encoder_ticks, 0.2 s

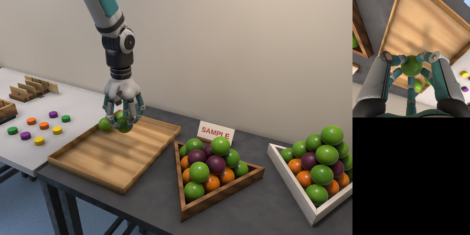R joints -21 47 105 0 28 -69, 540 184 979, 0 0 -100, 1 100 0, 44, tips 0 -29 147, 30 -10 147, 18 25 147, -18 25 146, -29 -9 146. Torso joints 892. Base. Camera 194 -467 1404, 57 66 -49, 77 -64 4
1811,2585,3239,2051,2365,1266,44,0,-29,147,30,-10,147,18,25,147,-18,25,146,-29,-9,146,892,0,0,2048

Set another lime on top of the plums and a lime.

1875,2565,3245,2051,2379,1247,30,0,-17,142,14,-4,140,8,12,140,-10,12,140,-14,-4,140,892,0,0,2048
